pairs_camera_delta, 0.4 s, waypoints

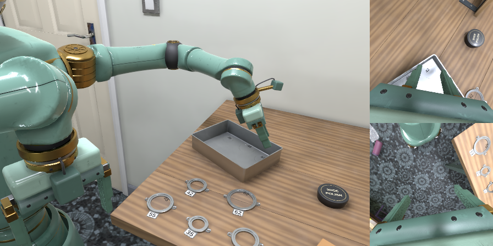R -172 150 433, 0 88 48, 74 -32 60, 110. L 230 44 825, 46 81 37, -14 47 -87, 46. Camera 510, 0 -88 -48

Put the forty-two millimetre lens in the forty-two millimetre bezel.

R: position x=+0 y=+0 z=+0 | L: position x=+0 y=+53 z=+26 rotation rx=+0.0 ry=+0.6 rz=-0.2
